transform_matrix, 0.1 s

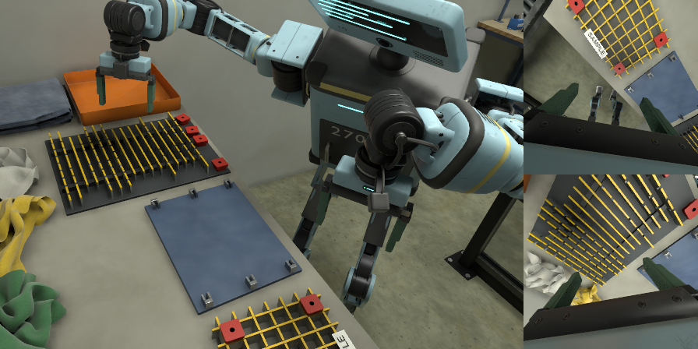R 344 -585 203, 15 2 -99, -37 93 -4, 110. L 540 59 257, 0 0 -100, 0 -100 0, 110. Base. Camera 1065 76 730, -74 -28 -61, -42 90 10
right matrix: -0.916 -0.373 0.149 0.344 -0.375 0.927 0.019 -0.585 -0.145 -0.039 -0.989 0.203; gripper: 0.110
left matrix: 1.000 0.000 0.001 0.540 0.000 -1.000 -0.001 0.059 0.001 0.001 -1.000 0.257; gripper: 0.110
base: 0.000 0.000 0.000

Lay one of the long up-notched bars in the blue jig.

right matrix: -0.878 -0.461 0.129 0.344 -0.462 0.887 0.026 -0.597 -0.126 -0.037 -0.991 0.185
left matrix: 1.000 0.000 0.000 0.540 0.000 -1.000 0.000 0.059 0.000 0.000 -1.000 0.257
